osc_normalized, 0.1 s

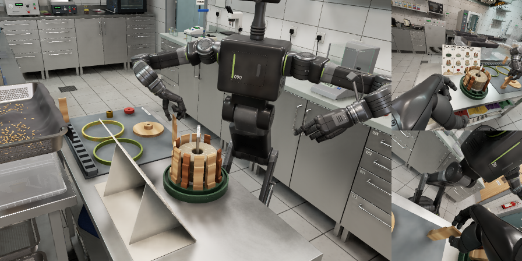R 291 -242 148, 8 16 -98, -72 69 5, 22, tips 15 28 125, 23 65 126, 6 66 125, -10 40 66, -22 39 60. L 431 317 293, -35 -62 -70, -87 49 0, 43, tips 15 -7 124, 15 -86 125, 6 -44 74, -10 -40 66, -22 -39 59. Base. Camera 1432 389 741, -81 -37 -45, -44 90 5

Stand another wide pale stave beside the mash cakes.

[0.000, 0.000, 0.000, 0.000, 0.000, 0.000, 0.69, -0.001, 0.039, 0.000, 0.000, -0.041, 0.004, 0.000, -0.026, 0.000, 0.000, 0.000, 0.000, 0.000, 0.000, 0.000, 0.000, 0.000, 0.000, 0.000, 0.000, 0.000, 0.11, 0.000, 0.000, 0.000, 0.000, 0.000, 0.000, 0.000, 0.000, 0.000, 0.000, 0.000, 0.000, 0.000, 0.000, 0.000, 0.000, 0.000, 0.000]
